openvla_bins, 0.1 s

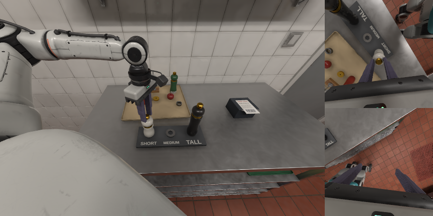R 475 147 105, 0 73 68, 81 40 -43, 128. L -69 34 473, 0 73 69, -43 62 -65, 34. Base. Head 36 43. Camera 503, 0 -73 -68

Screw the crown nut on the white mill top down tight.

128 128 128 128 128 128 255 128 128 128 128 128 128 40 128 128 128 128 128
